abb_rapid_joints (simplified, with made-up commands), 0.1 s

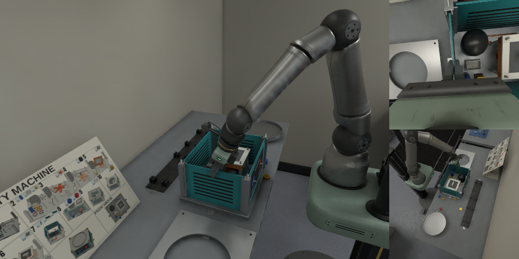R joints -39 15 1 120 -27 30 60, 444 267 161, 37 1 -93, 2 -100 0, 4. Torso joints 511. Base. Camera 174 906 671, 42 -79 -44, -90 -44 -5
MoveAbsJ [-38.9,15.1,0.6,120.2,-27.3,29.9,60.2], v10, fine, tool0;
g_MoveTo 3.7;
Set_torso [510.8];
Set_base [0.0,0.0,0.0];

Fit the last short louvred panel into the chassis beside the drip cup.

MoveAbsJ [-39.0,15.4,0.4,120.4,-27.6,29.5,60.6], v30, fine, tool0;
g_MoveTo 0.0;
